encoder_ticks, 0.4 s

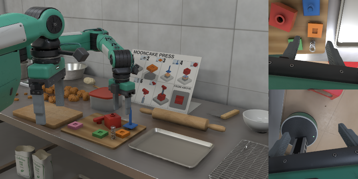R joints 121 63 -100 120 -69 99 -123, 460 -302 301, 0 0 -100, 0 -100 0, 110. L joints 91 43 -94 109 90 -87 117, 550 181 122, 0 0 -100, 78 -63 0, 59. Torso joints 588. Base. Camera 754 -973 575, -13 95 -30, 99 13 0
3426,2765,913,3410,1264,3171,649,110,3086,2540,979,3285,3070,1061,3376,59,588,0,0,2048

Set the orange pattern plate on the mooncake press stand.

3426,2765,913,3410,1264,3171,650,110,3069,2534,972,3290,3052,1073,3462,59,588,0,0,2048
